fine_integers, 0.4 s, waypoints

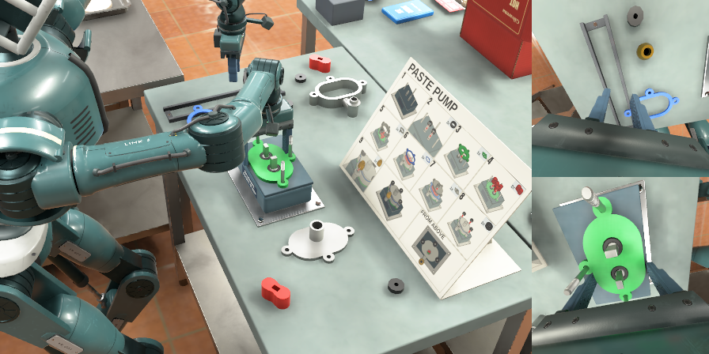R 481 77 81, 0 0 -100, -97 -24 0, 88. L 449 374 103, 1 0 -100, -25 -97 0, 36. Base. Camera 303 -1039 1044, 12 73 -68, 99 -16 0
48104,7714,8083,24684,-19408,16,8837,44928,37438,10321,31156,-3995,129,3567,0,0,0

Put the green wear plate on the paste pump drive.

48086,7730,8996,24694,-19395,21,9616,44959,37444,10307,31155,-3995,125,3567,-16,-8,1
